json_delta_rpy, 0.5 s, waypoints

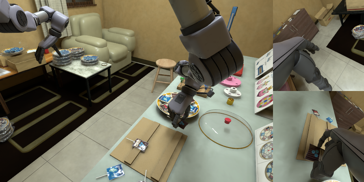R 162 -445 62, -1 -7 -100, -58 81 -6, 25, tips 15 19 108, 23 73 109, 5 44 69, -11 41 61, -27 39 55. L 567 236 210, 8 -2 -100, 49 -87 6, 96, tips 15 12 123, 26 -105 124, 5 -106 125, -16 -106 122, -40 -102 103. Base. Camera -368 -214 572, 84 -5 -54, -5 -100 3

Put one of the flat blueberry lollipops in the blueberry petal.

{"right": {"position": {"x": 83.6, "y": -27.7, "z": 17.5}, "rotation": {"roll": 1.7, "pitch": 1.2, "yaw": -42.1}, "grip": 0.23, "thumb": {"thumb_x": -0.1, "thumb_y": 1.4, "thumb_z": -0.5}, "index": {"index_x": 0.1, "index_y": -1.9, "index_z": -0.5}, "middle": {"middle_x": 0.0, "middle_y": 0.0, "middle_z": 1.5}, "ring": {"ring_x": 0.0, "ring_y": -0.5, "ring_z": 1.5}, "little": {"little_x": 0.0, "little_y": -1.0, "little_z": 1.6}}, "left": {"position": {"x": 0.1, "y": 0.1, "z": -0.1}}}
